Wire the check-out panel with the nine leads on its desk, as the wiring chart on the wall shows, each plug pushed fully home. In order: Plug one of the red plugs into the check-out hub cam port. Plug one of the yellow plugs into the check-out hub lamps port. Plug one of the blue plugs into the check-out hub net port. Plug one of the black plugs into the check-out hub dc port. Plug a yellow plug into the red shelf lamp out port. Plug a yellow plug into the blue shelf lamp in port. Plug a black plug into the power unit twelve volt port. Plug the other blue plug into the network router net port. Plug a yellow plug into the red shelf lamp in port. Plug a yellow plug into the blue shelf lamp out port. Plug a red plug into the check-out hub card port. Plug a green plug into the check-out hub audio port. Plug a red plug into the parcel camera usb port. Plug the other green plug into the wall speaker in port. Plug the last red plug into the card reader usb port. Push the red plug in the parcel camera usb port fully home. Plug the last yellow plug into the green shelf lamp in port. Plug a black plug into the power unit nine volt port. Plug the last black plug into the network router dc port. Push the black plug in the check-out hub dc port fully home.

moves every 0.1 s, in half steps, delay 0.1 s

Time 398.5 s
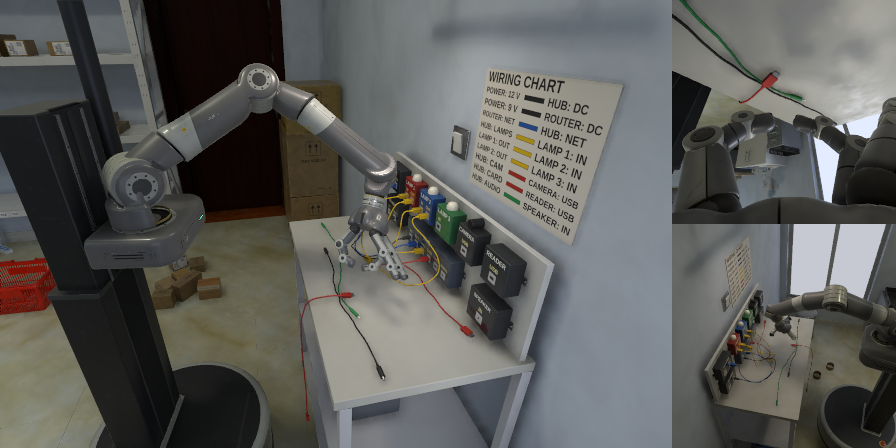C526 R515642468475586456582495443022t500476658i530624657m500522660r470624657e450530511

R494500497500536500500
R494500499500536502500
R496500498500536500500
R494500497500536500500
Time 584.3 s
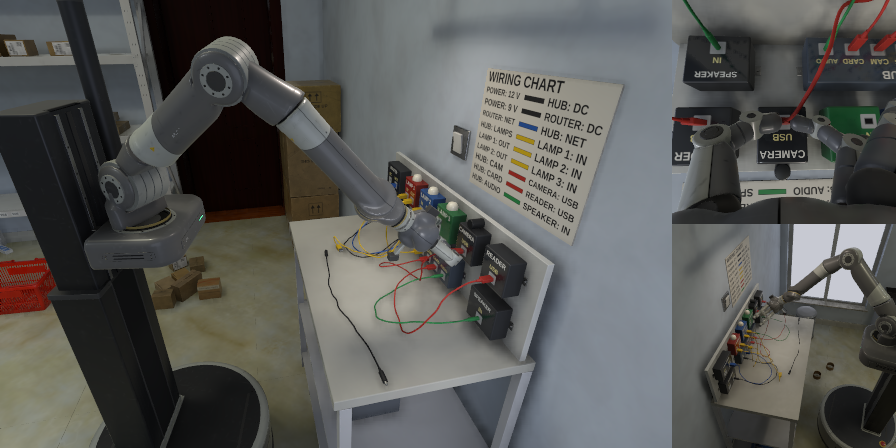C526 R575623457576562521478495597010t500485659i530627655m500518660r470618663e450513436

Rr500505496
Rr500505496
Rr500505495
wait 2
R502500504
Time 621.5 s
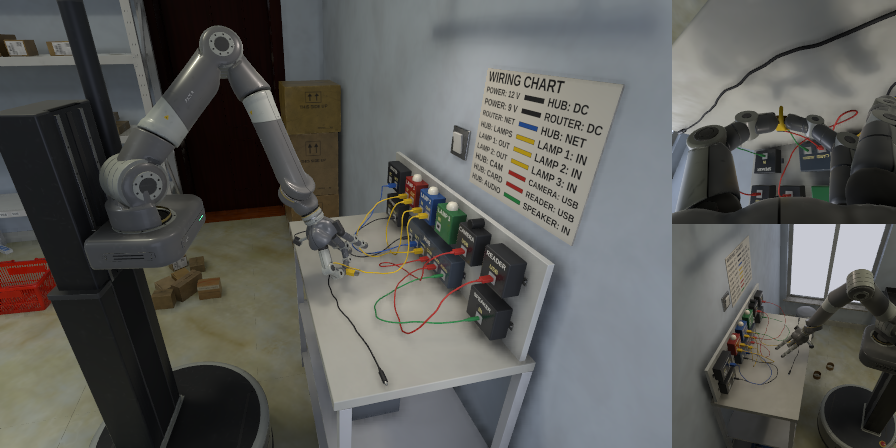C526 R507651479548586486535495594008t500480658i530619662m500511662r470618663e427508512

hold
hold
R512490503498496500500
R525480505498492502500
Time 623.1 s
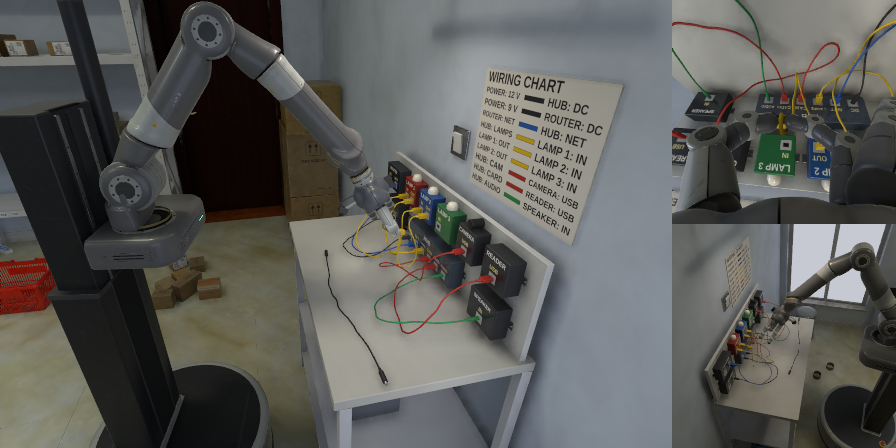C526 R544622486551586503486505599008t500480659i530622659m500511662r470623659e436496468

R560504511506494499500e542534477
R540510511
R525510509502498498500
R514506502
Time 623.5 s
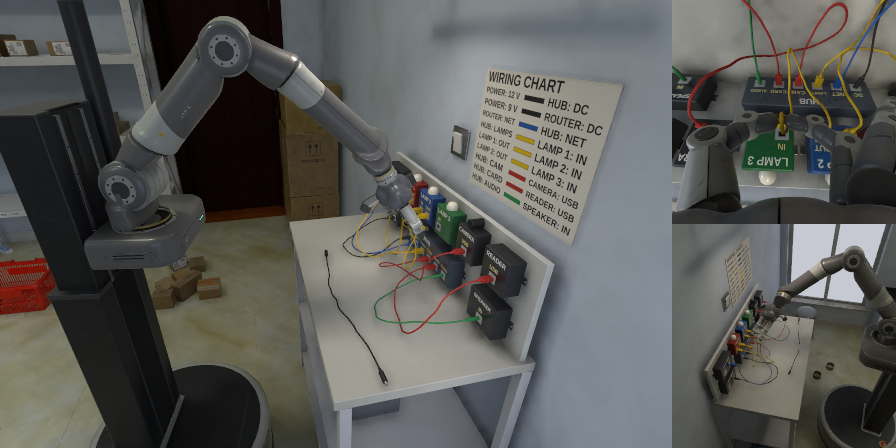C526 R557621489550586509480501598008t500480659i530622659m500511662r470623659e445503462

R506504499
R502500502
hold
R500500500
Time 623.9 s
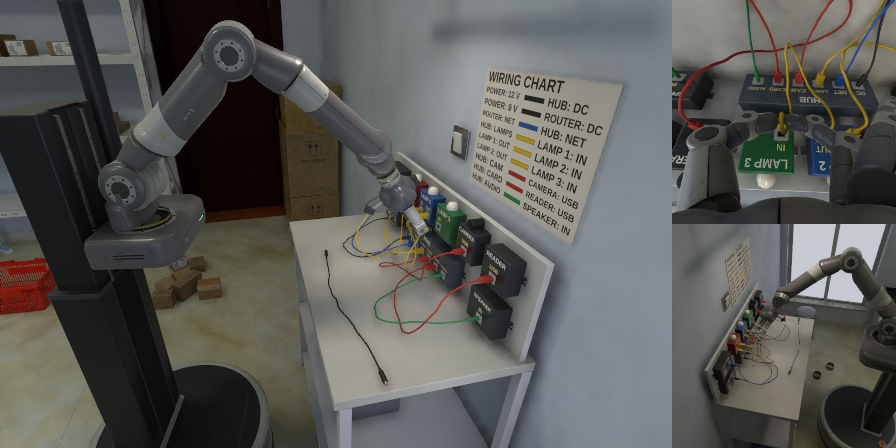C526 R559622490550586510479501598008t500480659i530622659m500511662r470623659e447505462

hold
hold
R500500500502500496500
R502500500503500492500
R502500500505500487500
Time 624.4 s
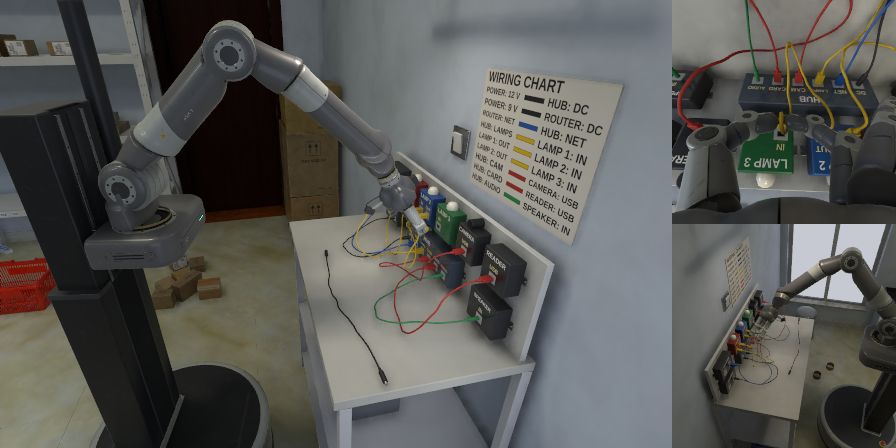C526 R559622490552585510480501598008t500480659i530622659m500511662r470623659e447505462

R502502500504500485500
R502502500504500485500
R502502500505500487500
R500502498503500490500
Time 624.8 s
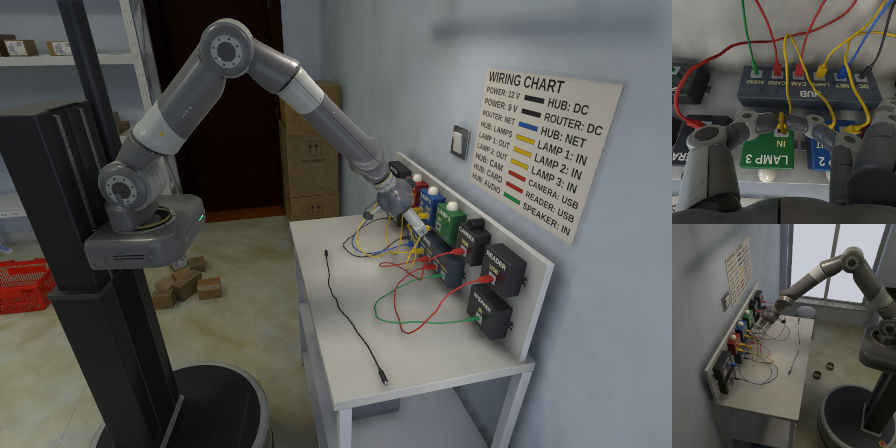C526 R560622490560579513480500598008t500480659i530622659m500511662r470623659e445504464

R500500500501500494500
R500500500502500496500
hold
hold
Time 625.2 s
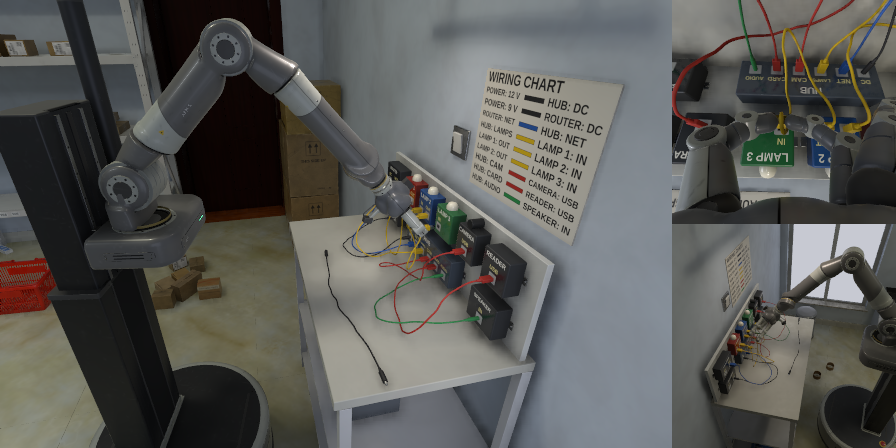C526 R560623490564576514480499598008t500480659i530622659m500511662r470623659e445503465

hold
hold
R504498502498500500500
R510496503498500502500
R513496506
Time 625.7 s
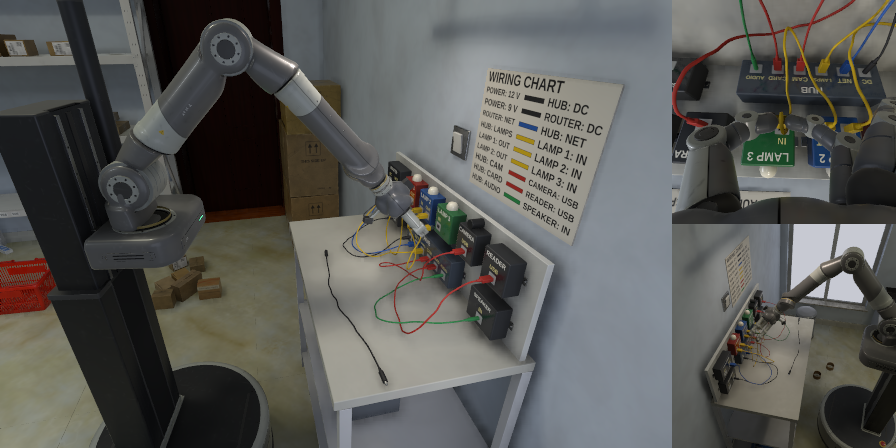C526 R561622490564576514480500598008t500480659i530622659m500511662r470623659e445503466

R514500502
R514502502
R514502502
R512500503
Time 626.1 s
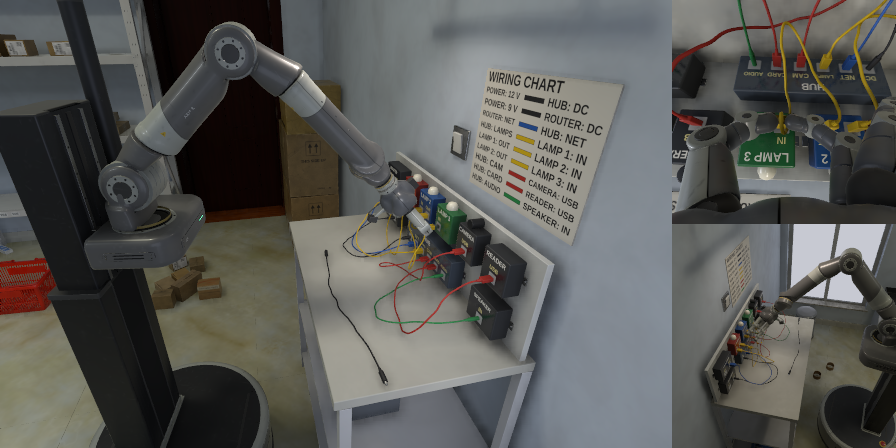C526 R564622491563576513480500598008t500480659i530622659m500511662r470623659e447505465

R510498503
hold
hold
R508500503
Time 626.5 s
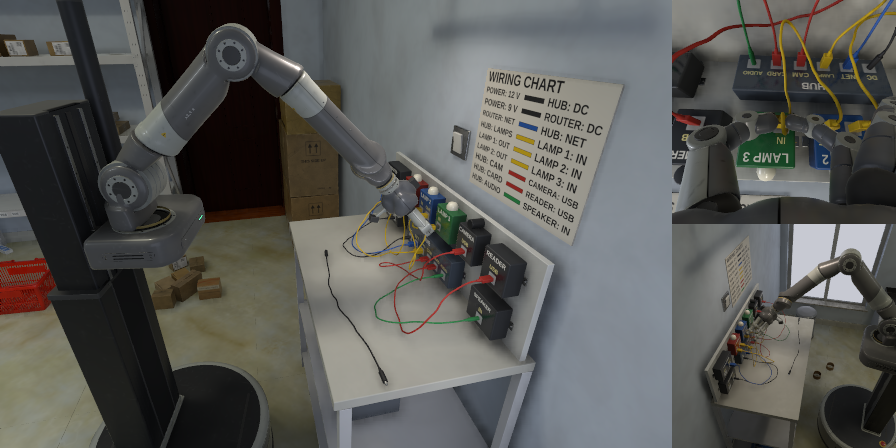C526 R564622491563576513480500598008t500480658i530622659m500511661r470623659e448506465

hold
hold
hold
R502498500
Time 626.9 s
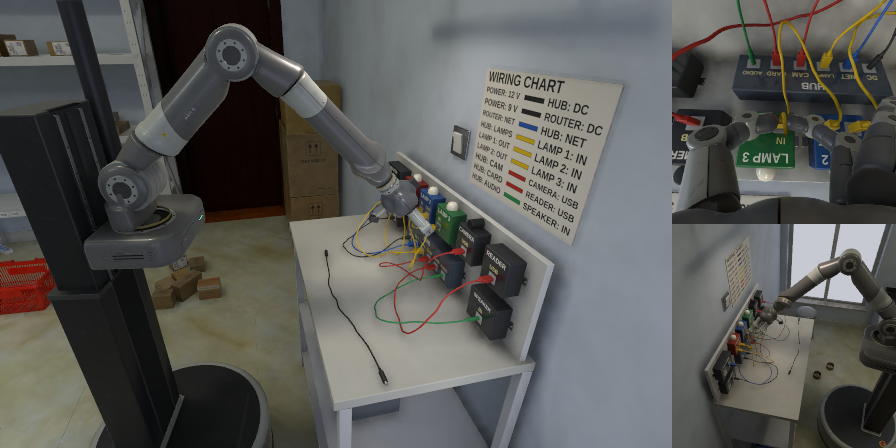C526 R565623491563576513480500598008t500480658i530622659m500511661r470623659e448506465

R496500498
R494502499
R494500501
R498500502
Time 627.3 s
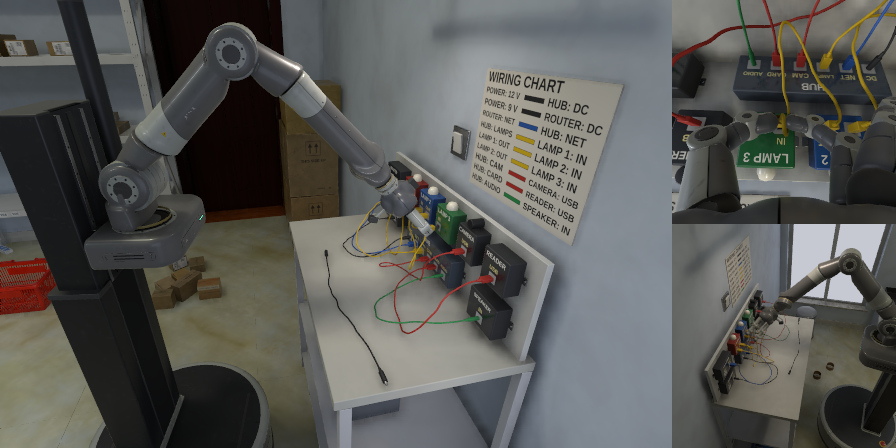C526 R564623491563576514480500598008t500480658i530622659m500511661r470623659e447505465

R502500502
R506500499
R506500499
R506500501
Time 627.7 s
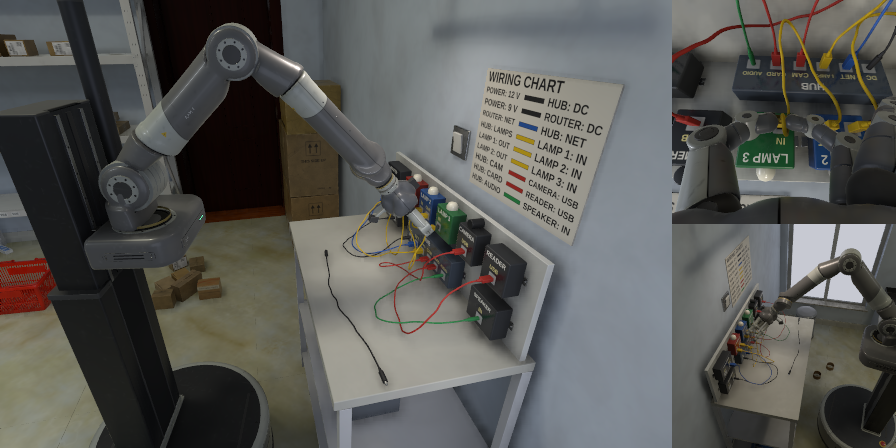C526 R564623491563576513480500598008t500480659i530622659m500511661r470623659e447505466

R508500503
hold
hold
R502500502
R496498500
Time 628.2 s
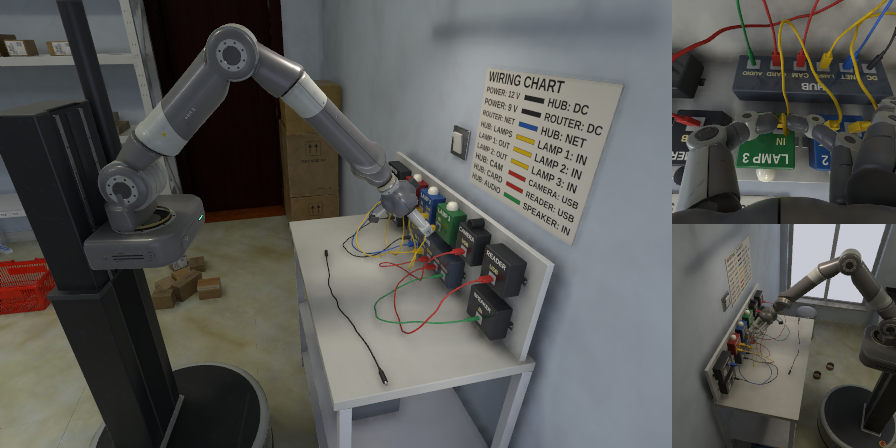C526 R564623491563576513480500598008t500480658i530622659m500511661r470623659e448506466

R494498497503498494500
R491498495505496489500
R494498497503496494500
hold
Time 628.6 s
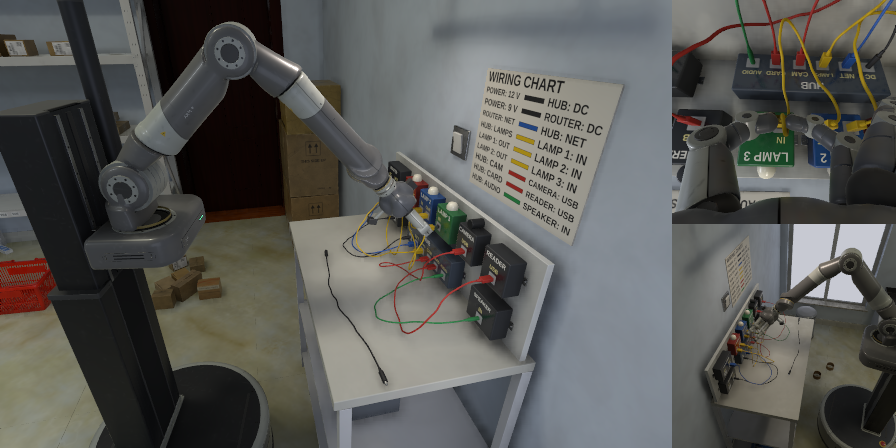C526 R563622491566573516478499598008t500480659i530622659m500511661r470623659e447505465

hold
hold
hold
R502500500
R504502500
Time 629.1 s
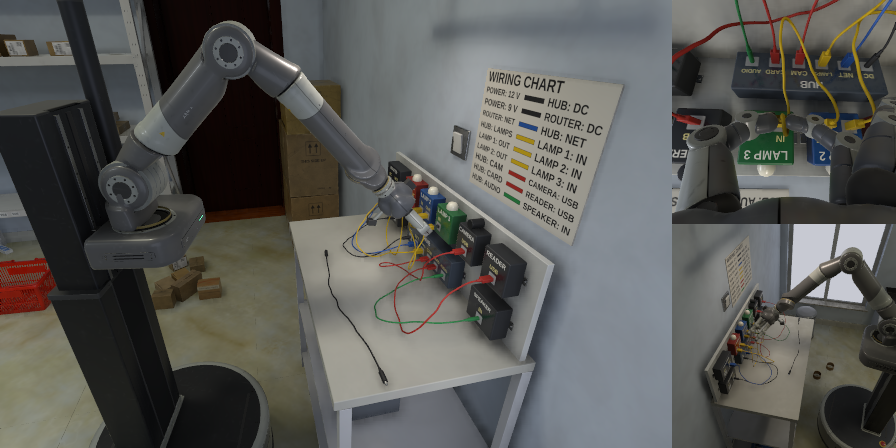C526 R563622491567573517477498597008t500480659i530622659m500511661r470623659e446504464

R506502501
hold
R504500502
R504500502
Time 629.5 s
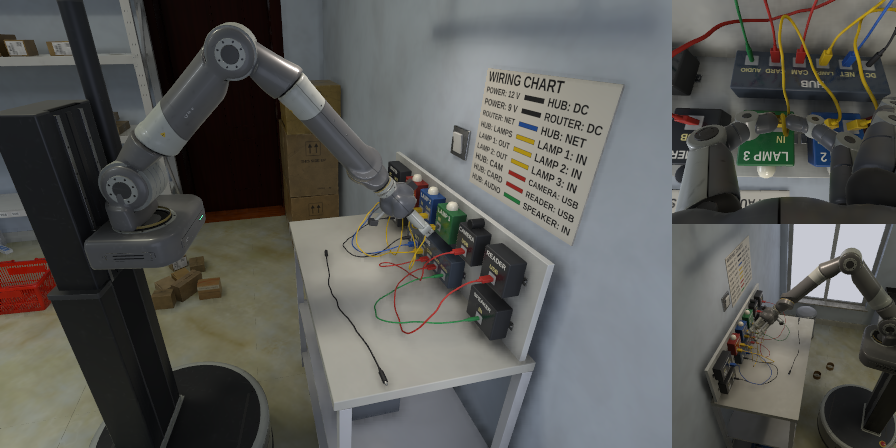C526 R564623491567573517477498597008t500480659i530622659m500511661r470623659e447505464

R506500501
R506500501
hold
R504500500
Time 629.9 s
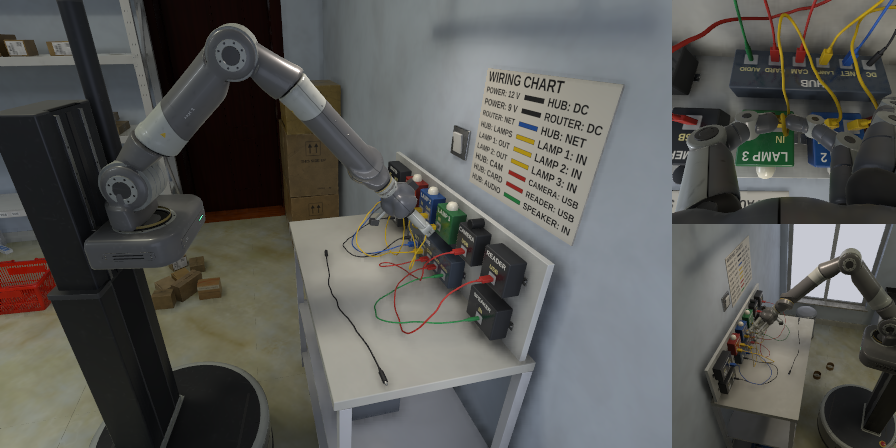C526 R565623491566573517477498597008t500480659i530622659m500511661r470623659e448506464

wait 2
R508500501
R512500503502500498500
R510500503503500490500
R506502501504502483500
